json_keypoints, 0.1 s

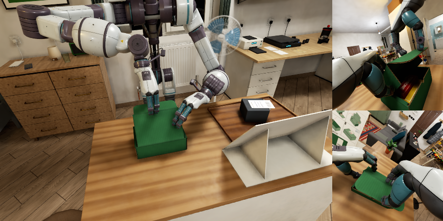R 608 -63 194, -11 0 -99, 99 6 -11, 51, tips 21 22 154, 30 93 155, 6 93 155. L 655 44 117, 26 -58 -77, -72 42 -56, 50, tips 21 -22 153, 29 -92 155, 6 -93 155. Base. Camera 1293 -69 640, -81 7 -57, 13 99 -5
{"right": {"points": [622.0, -62.9, 312.9, 573.2, -65.4, 197.7, 643.5, -61.1, 189.7], "thumb": [21.3, 22.1, 153.6], "index": [29.8, 93.3, 154.6], "middle": [5.9, 93.5, 154.5]}, "left": {"points": [624.4, 114.4, 209.5, 630.0, 59.0, 97.6, 680.5, 29.7, 136.7], "thumb": [21.1, -22.1, 152.7], "index": [29.1, -92.1, 154.6], "middle": [6.0, -93.3, 154.6]}, "base": [0.0, 0.0, 0.000]}

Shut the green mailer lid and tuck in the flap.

{"right": {"points": [611.0, -62.4, 311.5, 571.8, -65.0, 192.8, 641.9, -60.8, 190.3], "thumb": [22.1, 23.3, 153.7], "index": [29.8, 93.3, 154.2]}, "left": {"points": [623.9, 114.2, 209.2, 630.6, 58.1, 98.1, 679.0, 30.0, 135.6], "thumb": [21.6, -23.4, 152.5], "index": [30.1, -90.4, 154.7], "middle": [6.1, -92.6, 154.8]}, "base": [0.1, 0.1, 0.000]}
